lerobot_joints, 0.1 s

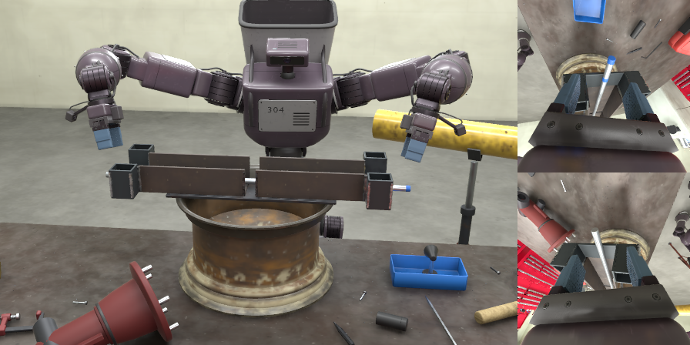R joints 124 95 -100 84 -63 74 -75, 697 -483 1145, 27 20 -94, -96 9 -26, 68. L joints 122 75 -93 79 -63 72 -70, 774 303 1147, 23 -27 -93, 96 -8 26, 70. Torso joints 163. Camera 2212 -42 1658, -93 -3 -36, -3 100 0
{"right_j1.pos": 124.0, "right_j2.pos": 95.4, "right_j3.pos": -99.8, "right_j4.pos": 83.9, "right_j5.pos": -63.1, "right_j6.pos": 73.8, "right_j7.pos": -75.1, "right_grip.pos": 72, "left_j1.pos": 121.8, "left_j2.pos": 75.1, "left_j3.pos": -93.3, "left_j4.pos": 78.9, "left_j5.pos": -62.5, "left_j6.pos": 71.6, "left_j7.pos": -69.8, "left_grip.pos": 74, "t1.pos": 163.0}

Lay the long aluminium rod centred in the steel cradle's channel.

{"right_j1.pos": 126.2, "right_j2.pos": 99.2, "right_j3.pos": -98.0, "right_j4.pos": 87.5, "right_j5.pos": -63.6, "right_j6.pos": 77.6, "right_j7.pos": -73.5, "right_grip.pos": 72, "left_j1.pos": 123.9, "left_j2.pos": 79.0, "left_j3.pos": -92.4, "left_j4.pos": 83.4, "left_j5.pos": -62.6, "left_j6.pos": 74.0, "left_j7.pos": -68.1, "left_grip.pos": 74, "t1.pos": 163.0}
